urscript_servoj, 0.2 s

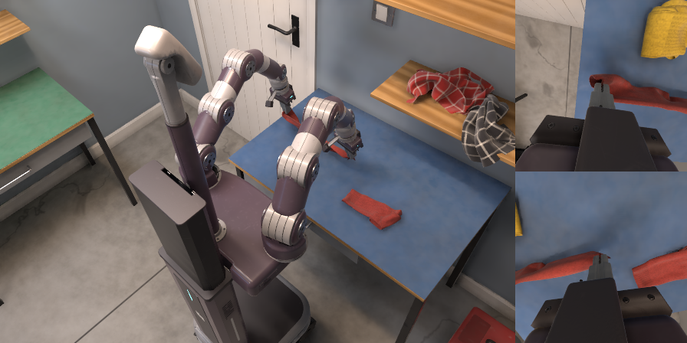R joints -17 38 23 79 -16 27 39, 555 -64 856, 26 -5 -96, -15 -99 0, 2. L joints 12 58 -8 86 5 33 -16, 588 294 854, 20 0 -98, 0 -100 0, 2. Torso joints 661. Base. Camera -384 -659 2066, 41 51 -76, 70 -71 -9
servoj([-0.2997, 0.6622, 0.3999, 1.3802, -0.2713, 0.4688, 0.6832]) # right
rq_move(250) # right
servoj([0.2150, 1.0102, -0.1363, 1.4958, 0.0806, 0.5744, -0.2832]) # left
rq_move(249) # left
set_torso([0.661])
set_base([0.000, 0.000, 0.0000])

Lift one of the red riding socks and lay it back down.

servoj([-0.3072, 0.6684, 0.4264, 1.3917, -0.2895, 0.4366, 0.7385]) # right
rq_move(253) # right
servoj([0.2155, 1.0216, -0.1181, 1.5096, 0.0871, 0.5374, -0.2959]) # left
rq_move(253) # left
set_base([0.000, 0.000, -0.0001])
